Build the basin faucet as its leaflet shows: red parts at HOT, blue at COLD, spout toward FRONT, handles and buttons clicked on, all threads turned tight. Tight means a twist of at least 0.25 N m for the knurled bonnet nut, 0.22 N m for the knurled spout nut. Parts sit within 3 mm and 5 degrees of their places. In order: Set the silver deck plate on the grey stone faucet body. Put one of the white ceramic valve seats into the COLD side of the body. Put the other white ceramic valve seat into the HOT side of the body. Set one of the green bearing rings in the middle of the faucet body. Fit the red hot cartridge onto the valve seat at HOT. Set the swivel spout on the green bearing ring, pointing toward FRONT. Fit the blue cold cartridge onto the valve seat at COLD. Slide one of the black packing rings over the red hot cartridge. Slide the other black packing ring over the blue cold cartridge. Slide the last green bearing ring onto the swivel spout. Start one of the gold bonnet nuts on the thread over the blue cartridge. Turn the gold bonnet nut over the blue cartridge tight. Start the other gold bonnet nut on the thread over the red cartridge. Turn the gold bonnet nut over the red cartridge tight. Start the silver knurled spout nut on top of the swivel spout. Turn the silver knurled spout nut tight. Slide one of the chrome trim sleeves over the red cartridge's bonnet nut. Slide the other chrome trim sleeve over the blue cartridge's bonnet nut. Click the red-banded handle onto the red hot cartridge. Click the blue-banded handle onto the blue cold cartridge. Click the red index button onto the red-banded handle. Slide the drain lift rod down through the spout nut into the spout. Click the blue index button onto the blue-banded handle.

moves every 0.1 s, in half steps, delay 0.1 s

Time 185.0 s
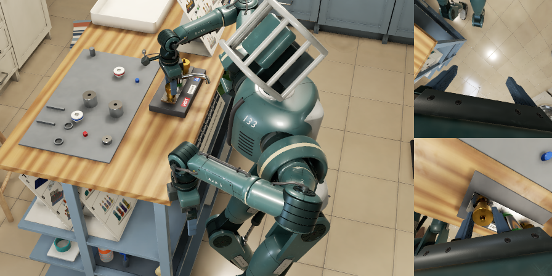C545 R468853660500600500472500596040e534790693 L483811485500600500524500403110e544748441

R499500499497610500500e500504500
R497500500497610500500
R497500500499610501500
R497500500499610501500e500504500
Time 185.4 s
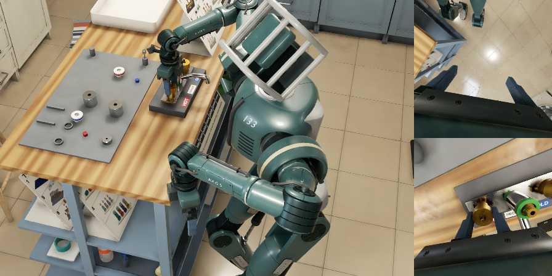C545 R468853660500600500551500586040e533790693 L483811485500600500524500403110e544748441

R497500500499610501500
R497500500499610501500
R499500501499610501500e503504500
R499500501499608501500
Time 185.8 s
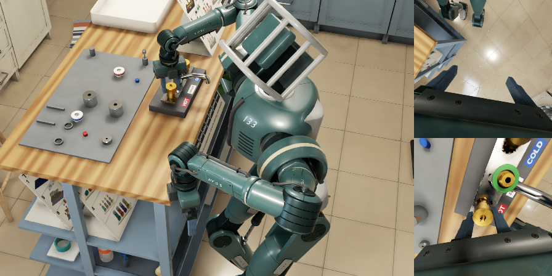C545 R468854660500600500598500522040e533790693 L483811485500600500524500403110e544749441

R499500501499610501500
R499500501499610501500e504504501
R499500501499602501500
R500500500499564501500
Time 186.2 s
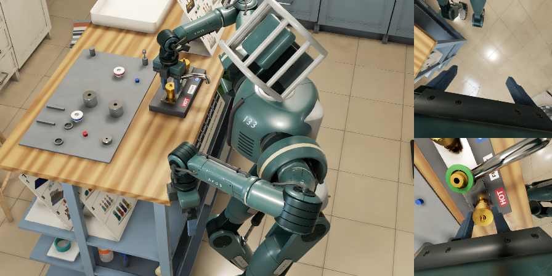C545 R467854660500600500583500444040e533791693 L483811485500600500524500403110e544749441

R500500500500524500500
hold
hold
R500500500501490501511
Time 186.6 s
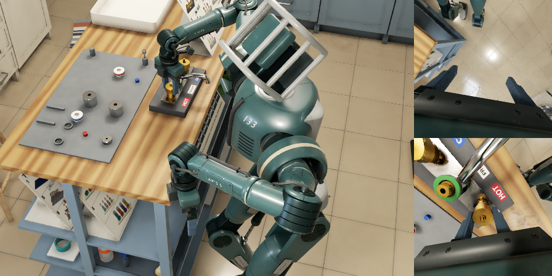C545 R467854660500600500571500429040e533791693 L483811485500600500524500403110e544749441

R500500500501476501500
R500500500500444500500
R500500500500414500500e501504501
R500500500500398500500
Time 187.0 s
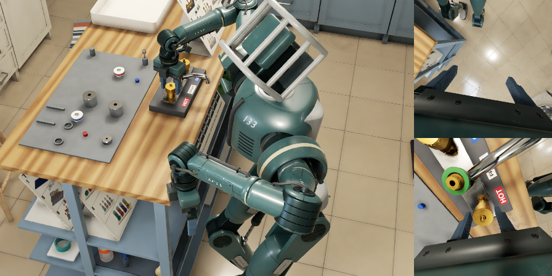C545 R467854660500600500588500453051e533791693 L483811485500600500524500403110e544749441

R500500500500396500500
R500500500500394500500
R500500500501394501500e500502500
R500500500501396501500
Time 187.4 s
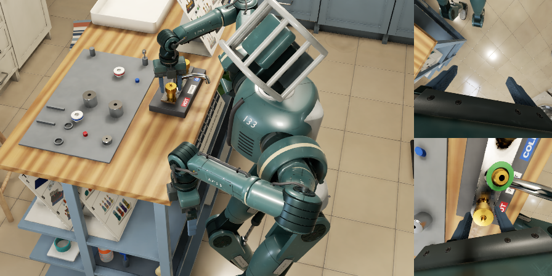C545 R467854660500600500596500529051e533790693 L483811485500600500524500403110e544749441

R500500500500396500500
R500500500500396500500e500500500
R500500500500396500500
R501500501500396500500
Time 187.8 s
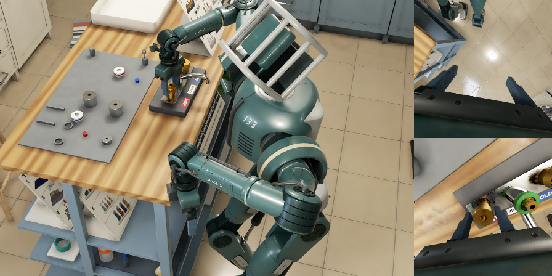C545 R467854660500600500548500588051e533790693 L483811485500600500524500403110e544749441

R500500500500394500500e501500501
R500500500500396500500
R500500500501394501500
R500500500501396501500e504504501
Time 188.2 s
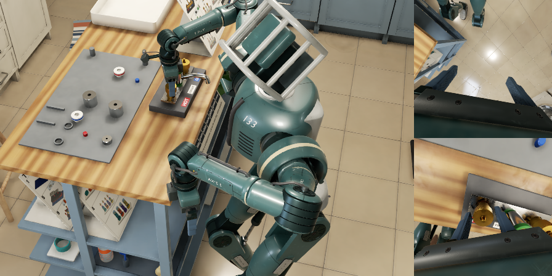C545 R467854660500600500472500596051e533790693 L483811485500600500524500403110e544749441

R500500500500396500500
R500500500500396500500
R500500500500394500500
R500500500500396500500e500502500
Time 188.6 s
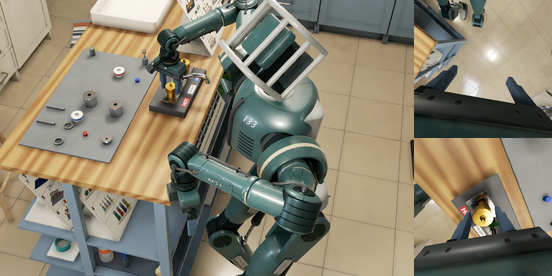C545 R467854660500600500412500548051e533790693 L483811485500600500524500403110e544749441

R500500500500396500500
R500500500500394500500
R500500500500396500500
R500500500500396500500e501504501
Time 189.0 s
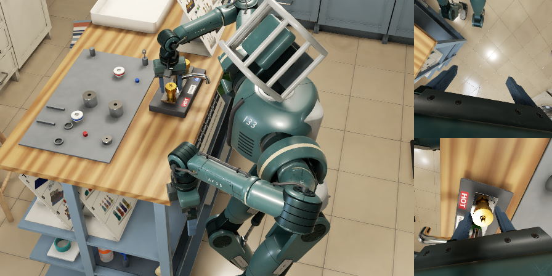C545 R467854660500600500404500472051e533789693 L483811485500600500524500403110e544749441

R500500500500396500500
R500500500501394501500
R500500500501396501500
R500500500500396500500e500500500
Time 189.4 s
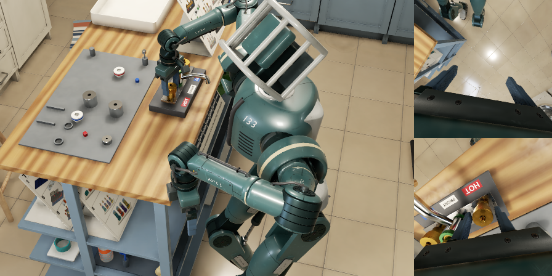C545 R467854660499600500452499412051e534789693 L483811485500600500524500403110e544749441

R500502500501398499500
R500500500500416500500
R500498500500440500482e501506501
hold
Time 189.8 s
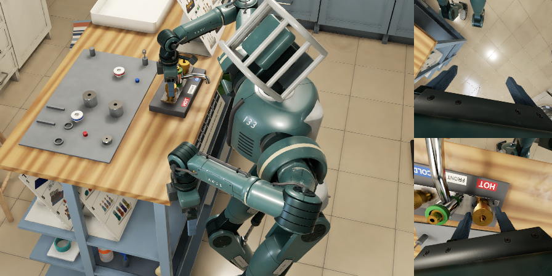C545 R467854660500600499517499401050e533789693 L483811485500600500524500403110e544749441

R500502500500504500500
R500502500500550500500
R500502500500590500500
R500502500500608500500
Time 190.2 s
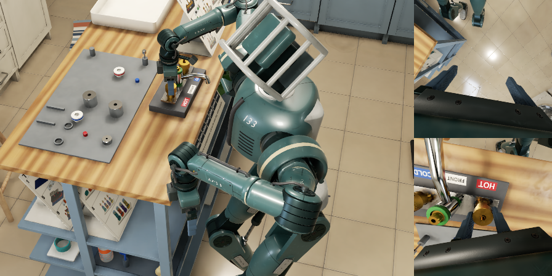C545 R467853660500600500500500400040e533789693 L483811485500600500524500403110e544748441

R500502500500610500490e500502500
R500502500500610500500
R500502500499610499500e501508501
R499502499499610499500
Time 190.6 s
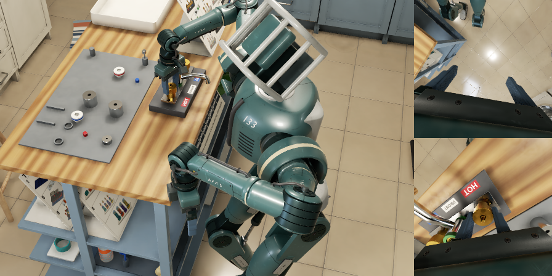C545 R467853660500600500427500431040e533789693 L483811485500600500524500403110e544749441

R499502499500610500500
R499502499500610500500
R499502499500608500500e501502501
R499502499499610501500
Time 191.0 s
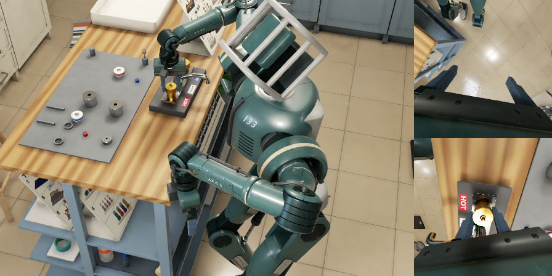C545 R467853660500600500400500506040e533789693 L483811485500600500524500403110e544749441

R499502499499610501500e504506501
R499502499499610501500
R499502499499610501500
R499502499499608501500e499500499
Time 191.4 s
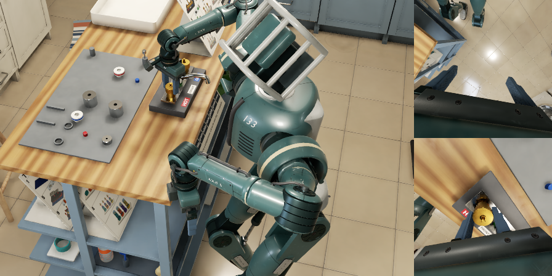C545 R468854660500600500436500577040e533790693 L483811485500600500524500403110e544748441

R499502499499610501500
R499502499499610501500e500506500
R499502499499610501500
R499502499499608501500
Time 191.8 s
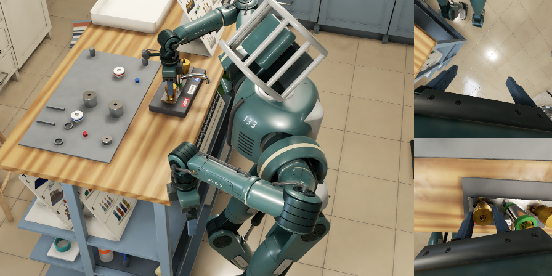C545 R468854660500600500513500599040e534790693 L483811485500600500524500403110e544749441

R499502499497608500500e500504500
R499502499497610500500
R499502499497610500500
R499502499499610501500e500502500
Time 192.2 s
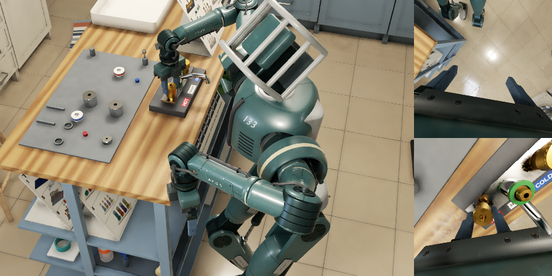C545 R468854660500600500581500559040e533791693 L483811485500600500524500403110e544749441

R499502499499610501500
R500502500499608501500
R500502500499608501500e504506501
R500502500499610501500
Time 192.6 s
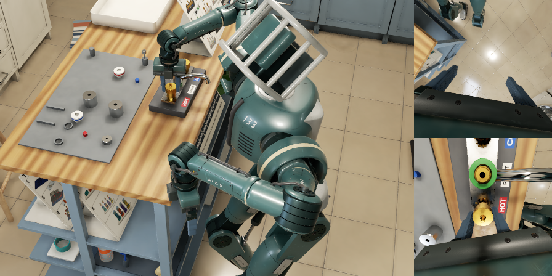C545 R467854660500600500598500482040e533790693 L483811485500600500524500403110e544749441

R500502500499602501500
R500502500499564501500
R500502500499524501500
hold
